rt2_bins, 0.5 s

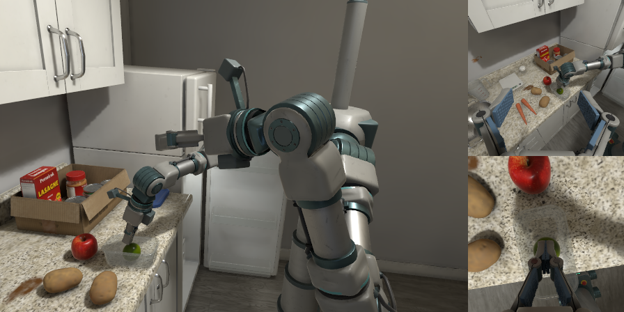R 597 133 988, 34 -7 -94, -21 -98 -1, 0. L 371 413 1392, 72 -61 -32, -68 -72 -15, 96. Base. Camera 285 880 1532, 1 -95 -32, -100 -3 6

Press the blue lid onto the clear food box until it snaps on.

0 105 129 124 128 128 128 255 128 128 128 128 128 128 0 128 128 128
